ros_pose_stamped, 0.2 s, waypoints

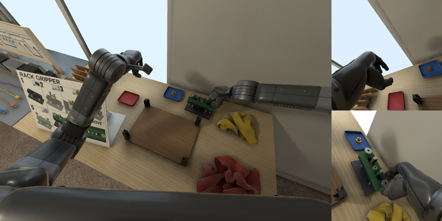R 478 -233 98, 0 -1 -100, 99 14 0, 22, tips 16 28 124, 24 65 126, 6 65 126, -9 40 59, -22 40 53. L 522 129 257, 35 -7 -93, -93 11 -36, 13, tips 15 -27 124, 15 -66 125, 6 -44 74, -10 -40 66, -21 -39 60. Base. Head 2 55. Camera 69 1 624, 56 2 -83, 4 -100 0
right_pose: {position: {x: 0.4783, y: -0.2328, z: 0.0984}, orientation: {x: 0.655, y: 0.756, z: -0.003, w: 0.000}}
right_gripper: {position: 0.0223}
right_thumb: {thumb_x: 0.0163, thumb_y: 0.0278, thumb_z: 0.1244}
right_index: {index_x: 0.0239, index_y: 0.0649, index_z: 0.1257}
right_middle: {middle_x: 0.0063, middle_y: 0.0654, middle_z: 0.1256}
right_ring: {ring_x: -0.0094, ring_y: 0.0398, ring_z: 0.0587}
right_little: {little_x: -0.0216, little_y: 0.0396, little_z: 0.0531}
left_pose: {position: {x: 0.5219, y: 0.1290, z: 0.2571}, orientation: {x: -0.651, y: 0.737, z: -0.144, w: 0.112}}
left_gripper: {position: 0.0132}
left_thumb: {thumb_x: 0.0146, thumb_y: -0.0267, thumb_z: 0.1245}
left_index: {index_x: 0.0150, index_y: -0.0661, index_z: 0.1252}
left_middle: {middle_x: 0.0062, middle_y: -0.0438, middle_z: 0.0742}
left_ring: {ring_x: -0.0099, ring_y: -0.0402, ring_z: 0.0659}
left_little: {little_x: -0.0213, little_y: -0.0389, little_z: 0.0597}
base: {forward: 0.0000, left: 0.0000, turn_left: 0.000}
head: {pan: 0.036, tilt: 0.961}

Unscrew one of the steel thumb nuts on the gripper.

right_pose: {position: {x: 0.4799, y: -0.2326, z: 0.0986}, orientation: {x: 0.819, y: 0.573, z: -0.002, w: 0.000}}
right_gripper: {position: 0.0246}
right_thumb: {thumb_x: 0.0159, thumb_y: 0.0266, thumb_z: 0.1244}
right_index: {index_x: 0.0237, index_y: 0.0657, index_z: 0.1256}
right_middle: {middle_x: 0.0063, middle_y: 0.0666, middle_z: 0.1256}
right_ring: {ring_x: -0.0095, ring_y: 0.0397, ring_z: 0.0588}
right_little: {little_x: -0.0214, little_y: 0.0396, little_z: 0.0532}
left_pose: {position: {x: 0.5219, y: 0.1296, z: 0.2571}, orientation: {x: -0.651, y: 0.736, z: -0.144, w: 0.112}}
left_thumb: {thumb_x: 0.0146, thumb_y: -0.0268, thumb_z: 0.1245}
left_index: {index_x: 0.0146, index_y: -0.0666, index_z: 0.1252}
left_middle: {middle_x: 0.0060, middle_y: -0.0439, middle_z: 0.0733}
left_little: {little_x: -0.0210, little_y: -0.0389, little_z: 0.0598}
